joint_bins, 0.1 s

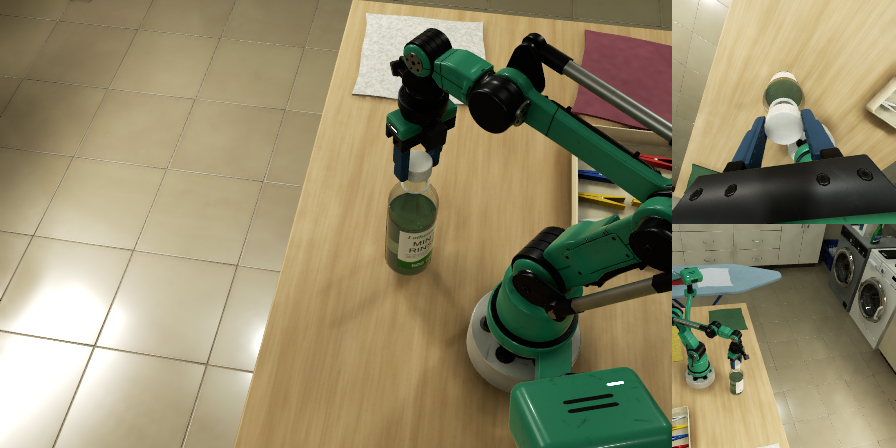R joints 35 -28 87 0 90 -167, 169 -119 1033, 0 0 -100, -75 -66 0, 36. Camera 142 503 1756, 12 -57 -81, -98 -18 -2

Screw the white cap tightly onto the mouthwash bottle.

127 128 129 128 128 129 88
